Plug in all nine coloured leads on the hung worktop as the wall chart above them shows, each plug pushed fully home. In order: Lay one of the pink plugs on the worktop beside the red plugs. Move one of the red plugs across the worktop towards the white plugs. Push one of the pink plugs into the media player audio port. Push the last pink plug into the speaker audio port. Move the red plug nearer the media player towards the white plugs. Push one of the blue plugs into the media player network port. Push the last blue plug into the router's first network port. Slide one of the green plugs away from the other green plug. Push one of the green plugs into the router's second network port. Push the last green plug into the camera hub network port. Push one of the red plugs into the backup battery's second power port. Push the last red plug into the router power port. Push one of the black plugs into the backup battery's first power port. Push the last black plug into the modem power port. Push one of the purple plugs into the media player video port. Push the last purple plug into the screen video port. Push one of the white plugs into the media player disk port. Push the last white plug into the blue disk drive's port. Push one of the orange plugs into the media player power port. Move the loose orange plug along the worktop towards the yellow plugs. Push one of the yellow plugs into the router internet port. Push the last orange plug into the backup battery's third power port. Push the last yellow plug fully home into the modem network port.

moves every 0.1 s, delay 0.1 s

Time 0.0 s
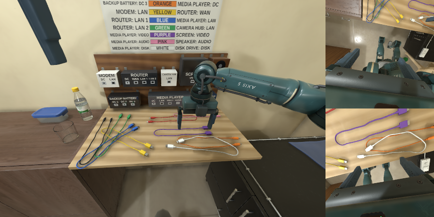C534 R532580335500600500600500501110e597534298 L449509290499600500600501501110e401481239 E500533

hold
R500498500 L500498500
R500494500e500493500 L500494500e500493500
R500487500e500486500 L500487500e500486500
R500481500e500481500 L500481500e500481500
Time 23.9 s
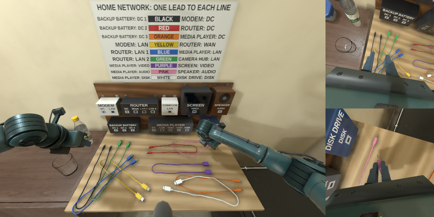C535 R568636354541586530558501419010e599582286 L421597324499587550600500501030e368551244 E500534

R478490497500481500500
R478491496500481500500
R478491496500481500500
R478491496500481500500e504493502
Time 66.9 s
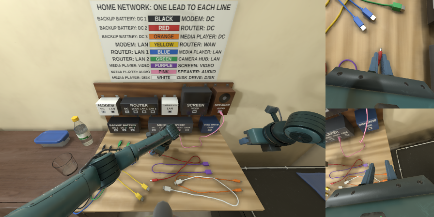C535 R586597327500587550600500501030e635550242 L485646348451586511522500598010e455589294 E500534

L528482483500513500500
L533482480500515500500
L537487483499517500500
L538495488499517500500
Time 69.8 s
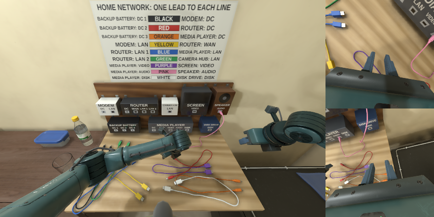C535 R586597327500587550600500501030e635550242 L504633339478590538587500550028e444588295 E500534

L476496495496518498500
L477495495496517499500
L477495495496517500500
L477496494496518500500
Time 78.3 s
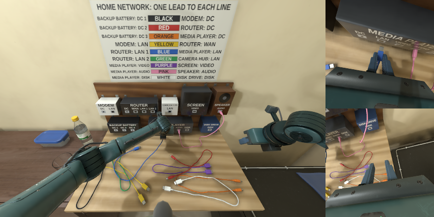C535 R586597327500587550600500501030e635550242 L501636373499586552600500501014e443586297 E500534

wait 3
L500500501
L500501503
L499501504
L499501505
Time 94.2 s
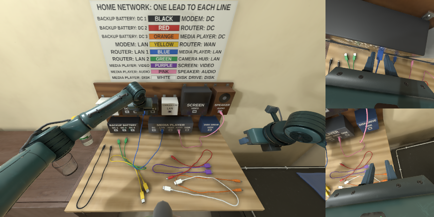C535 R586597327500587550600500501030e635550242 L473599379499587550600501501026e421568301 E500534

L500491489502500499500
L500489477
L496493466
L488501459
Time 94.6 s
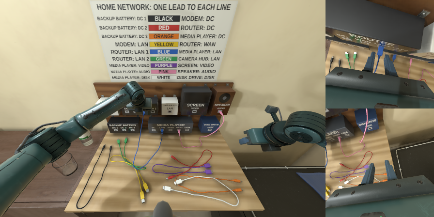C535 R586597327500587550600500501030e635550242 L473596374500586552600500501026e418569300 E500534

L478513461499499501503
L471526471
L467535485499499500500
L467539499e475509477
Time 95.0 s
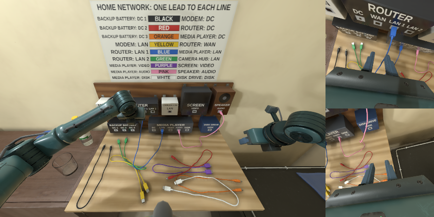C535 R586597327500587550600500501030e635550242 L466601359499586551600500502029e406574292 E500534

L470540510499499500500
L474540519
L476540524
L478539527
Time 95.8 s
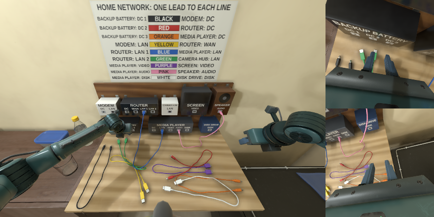C535 R586597327500587550600500501030e635550242 L445632371498587550600500503029e401582283 E500534

L495512499
L498505500
hold
hold
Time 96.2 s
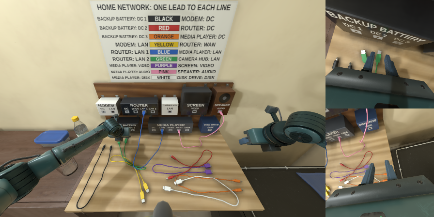C535 R586597327500587550600500501030e635550242 L441640372498587550600500504029e401584282 E500534

hold
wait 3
L500503497500499500497
L500506495500497500500
L500512495
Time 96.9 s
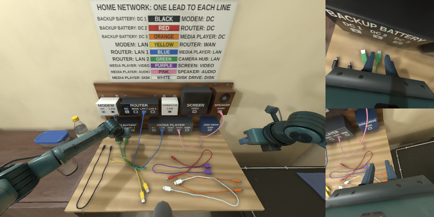C535 R586597327500587550600500501030e635550242 L441641371498587550600500505026e401584282 E500534

L501514497e502503500
L500513499
L500510500
L501508500
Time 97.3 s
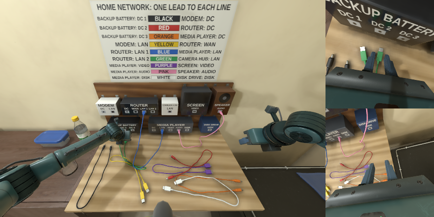C535 R586597327500587550600500501030e635550242 L441646370497587550600500506026e401586281 E500534

L500506500
hold
hold
L499503499499499501474
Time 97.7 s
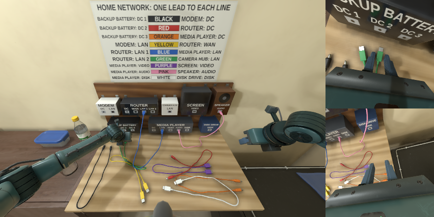C535 R586597327500587550600500501030e635550243 L441647370497586550600500506026e402587281 E500534

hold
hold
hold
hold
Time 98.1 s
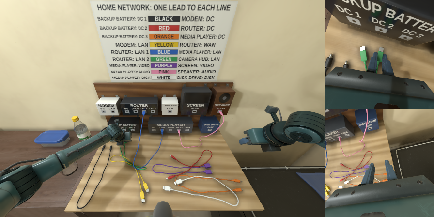C535 R586597327500587550600500501030e635550243 L441647370496587550600501507014e402587281 E500534

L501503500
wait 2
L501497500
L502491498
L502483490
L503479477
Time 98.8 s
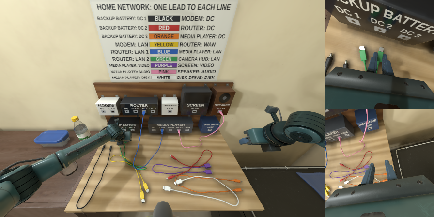C535 R586597327500587550600500501030e635550242 L442647370496587550600501507014e402586281 E500534

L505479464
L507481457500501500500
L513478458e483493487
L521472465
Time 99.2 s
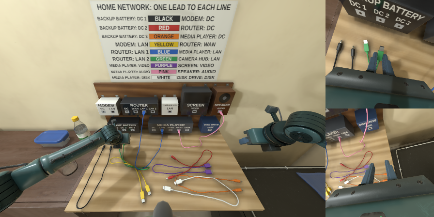C535 R586597327500587550600500501030e635550242 L444637356496586550600500507016e394585275 E500534

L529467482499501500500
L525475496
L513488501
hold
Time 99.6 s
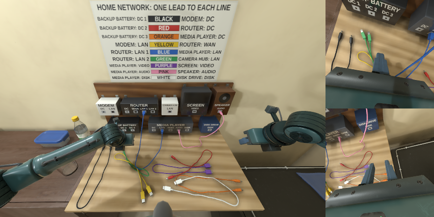C535 R586597327500587550600500501030e635550242 L454625348497587550600500506000e394583276 E500534

hold
L497502503500498500528
L493504507500494500500
L487507512500490500500
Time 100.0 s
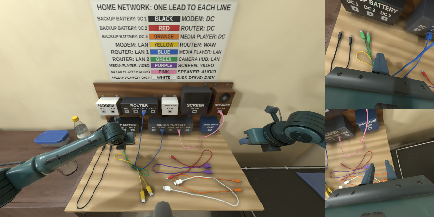C535 R586597327500587550600500501030e635550242 L454625348497587550600500507000e395583277 E500534

L483510516500486500500
L480512520500483500500
L478513521501482500500
L478513521501482500500
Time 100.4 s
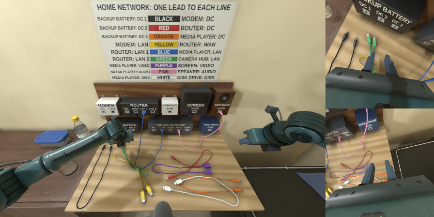C535 R586597327500587550600500501030e635550242 L447629354487587548597500526028e398584279 E500534

L478514520500482500500
L479516519500483500500
L482517516501485500500
L487514512501489501500
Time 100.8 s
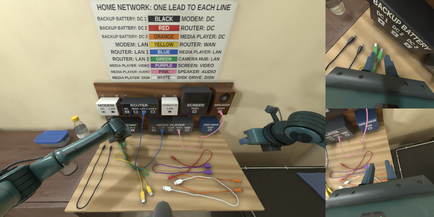C535 R586597327500587550600500501030e635550242 L438635363475587543587500550028e403587282 E500534

L492509507500494501500
L496504503500497500500
L499501501
hold
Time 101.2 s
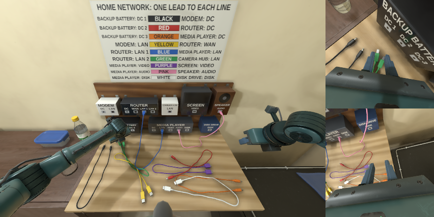C535 R586597327500587550600500501030e635550242 L434640366470587540580500559028e406588283 E500534

hold
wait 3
L501501500500501500497
L502502499500503500500
L504503497500504500500
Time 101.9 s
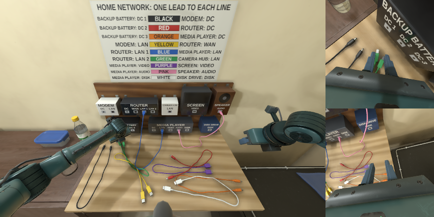C535 R586597327500587550600500501030e635550242 L434640366471587541581500559025e406588283 E500534

L504503497500504500500
L505503497500505500500
L505503497500505500500
L504504497500504500500
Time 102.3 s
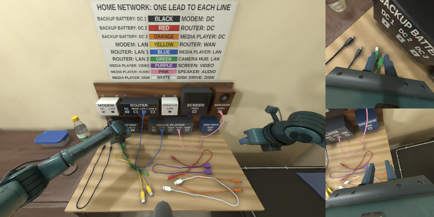C535 R586597327500587550600500501030e635550242 L436641365473587543585500553025e406588282 E500534

L504503498500504500500
L504503497500505500500
L504503497500505500500
L504504497500504500500e497498499
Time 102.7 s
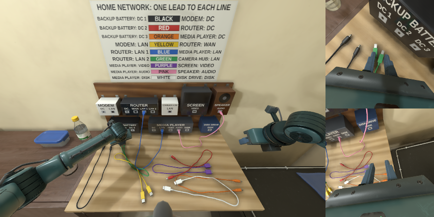C535 R586597327500587550600500501030e635550242 L438643364476586544588500547025e405589281 E500534

L504504498500504500500
L504504498500504500500
L504505498500503500500
L503504499
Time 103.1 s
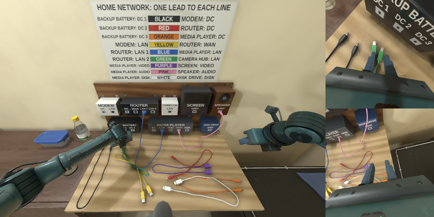C535 R586597327500587550600500501030e635550242 L439645363479586545591500542025e404589280 E500534

L503504501
L504504502
L500500500
L498501499
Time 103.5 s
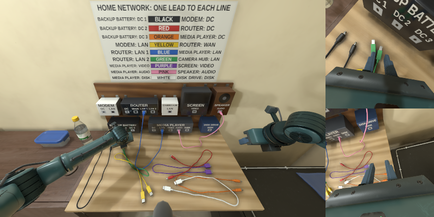C535 R586597327500587550600500501030e635550243 L440645363479586546591500542026e405589281 E500534

hold
L500501500
hold
hold
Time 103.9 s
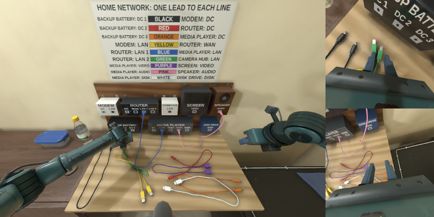C535 R586597327500587550600500501030e635550243 L440645363479586546591500542025e404589280 E500534

L500503500
L500503500500501500475
hold
hold
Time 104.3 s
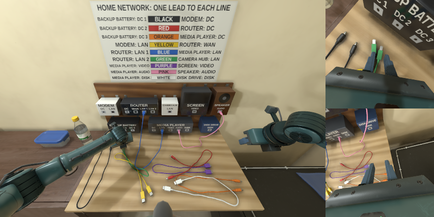C535 R586597327500587550600500501030e635550243 L440645363479586546591501541022e404589280 E500534

L501503500
hold
hold
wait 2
L504500500499502499500
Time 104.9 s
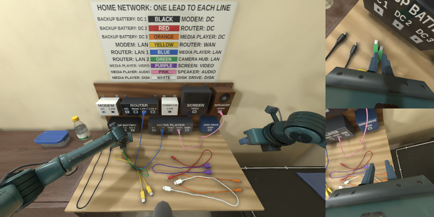C535 R586597327500587550600500501030e635550243 L440646363479586546591501541012e404589280 E500534

L508498499499506499500
L513498498500511500500
L517498498500516500500
L519500497500519500500
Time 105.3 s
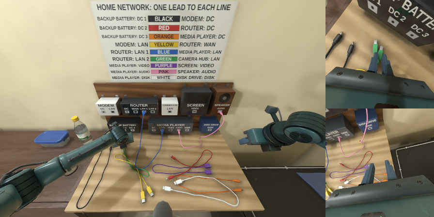C535 R586597327500587550600500501030e635550242 L443645362483586547594500533012e403589280 E500534

L518501497500518500500
L514505497500513499500
L509507499500507499500
L505507499
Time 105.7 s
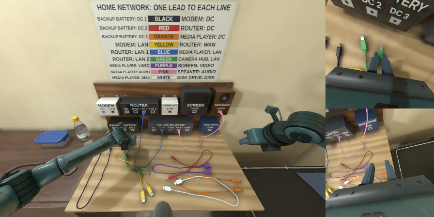C535 R586597327500587550600500501030e635550242 L450646361495586550600500510012e402589279 E500534

hold
hold
hold
L500501501500500500500
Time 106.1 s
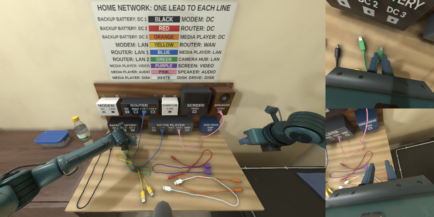C535 R586597327500587550600500501030e635550243 L450646362496586551600501507012e402589279 E500534

hold
hold
hold
L500500500
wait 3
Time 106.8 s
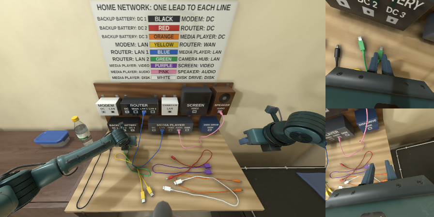C535 R586597327500587550600500501030e635550242 L450645362496586551600500507012e402589279 E500534

hold
L500500500500500500513
hold
hold
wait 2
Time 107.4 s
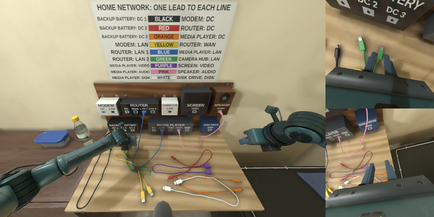C535 R586597327500587550600500501030e635550242 L450645362496586551600500507025e402589279 E500534

hold
hold
L501498500499500500503
L501494499499499500500
L496487501500494499500
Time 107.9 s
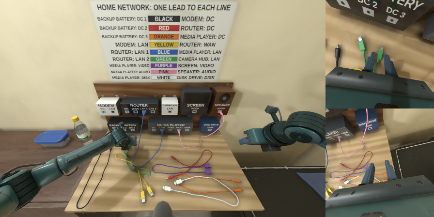C535 R586597327500587550600500501030e635550242 L450645362496586550600501507026e402588279 E500534

L489483503500489499500
L482488506500485500500
L480497506500482500500
L479503507500481500500
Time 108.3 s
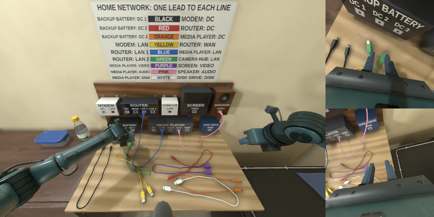C535 R586597327500587550600500501030e635550242 L445640363488586549597500524028e402587280 E500534

L480505506499482500500
L484504505500486501500
L490503503500490501500
L494502502500495500500
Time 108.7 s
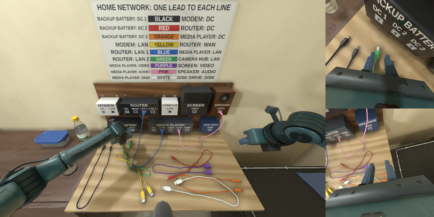C535 R586597327500587550600500501030e635550242 L438641365478587545589500545028e405588281 E500534

L498500501
hold
hold
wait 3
L499505499500501500497
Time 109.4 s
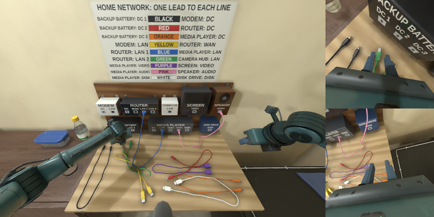C535 R586597327500587550600500501030e635550242 L437642366476587544587500549028e405589282 E500534

L498510499500502500497
L498513499
L500512500
L501510500
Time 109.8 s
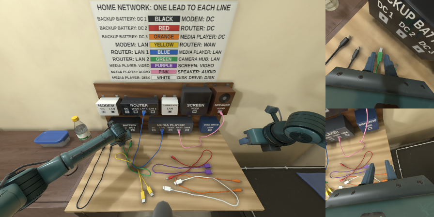C535 R586597327500587550600500501030e635550242 L436646365476587544588500547025e405590281 E500534

L501507500
L500504500
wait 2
L500503500500500500475
hold
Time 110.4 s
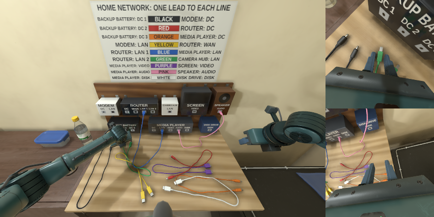C535 R586597327500587550600500501030e635550243 L436648366476586544588500547025e406591281 E500534

hold
hold
hold
hold
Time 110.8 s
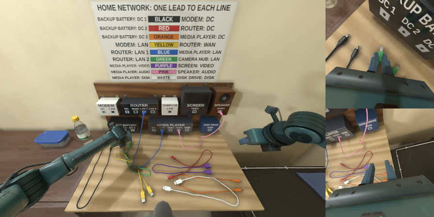C535 R586597327500587550600500501030e635550243 L436648365476586544588500547012e406591281 E500534

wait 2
L501497500
L501491498
L502482490501501498500e487493496
L505477478502501496500
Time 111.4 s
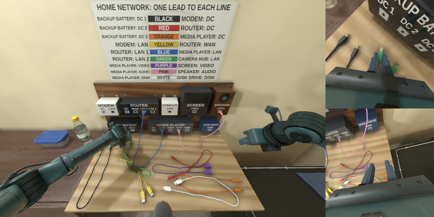C535 R586597327500587550600500501030e635550242 L437646365476586544588500547012e405590280 E500534

L508476465503502494500
L511477459504503491500
L515478463505504488500
L519478473506504486500
